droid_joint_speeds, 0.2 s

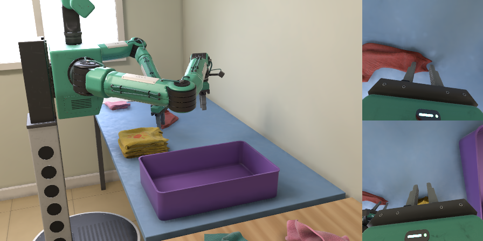R joints 83 46 -78 108 84 -96 71, 575 -213 210, 8 0 -100, -18 -98 -2, 23. L joints 91 30 -118 117 72 -70 47, 469 121 22, 8 9 -99, -69 -71 -11, 36. Torso joints 637. Base. Camera -58 -1732 740, 31 89 -34, 94 -33 -2

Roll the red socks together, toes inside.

[0.00, 0.00, 0.00, 0.00, 0.00, 0.00, 0.00, 0.79, -0.02, 0.00, -0.01, -0.01, -0.02, 0.01, 0.00, 0.67, 0.000, 0.000, 0.000, 0.00]
